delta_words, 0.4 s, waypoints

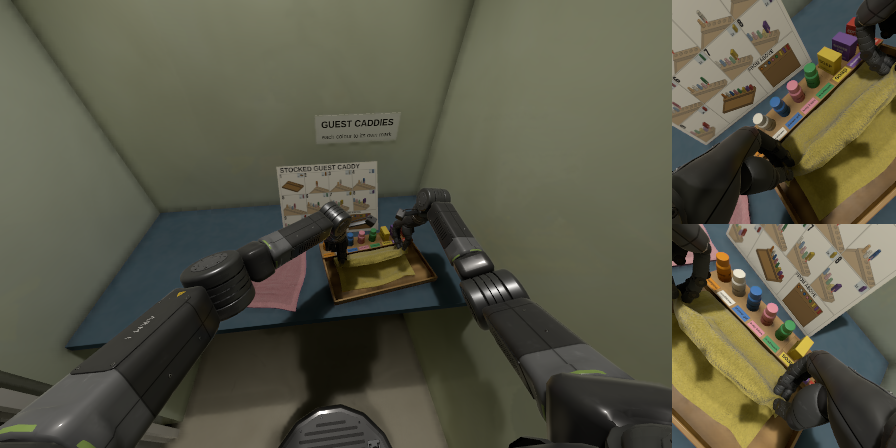R 238 606 536, 9 94 -34, -43 34 84, 1, tips 15 39 124, 23 56 125, 7 54 125, -11 43 56, -22 42 51. L 21 607 474, 9 94 -34, 6 -34 -94, 0, tips 16 -47 125, 25 -61 127, 6 -62 125, -10 -43 56, -22 -42 51. Base. Head -6 43. Camera 689, 0 68 73, 100 0 0

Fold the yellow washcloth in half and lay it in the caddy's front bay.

R right 10 down 30 near 26 tipnear 9 tipright 2 close 1t502519492i498490496m498490494r500500500l501499501 L right 6 down 28 near 28 tipnear 9 tipright 3t502478490i497515495m500509495r500500500l501501500 B500500500
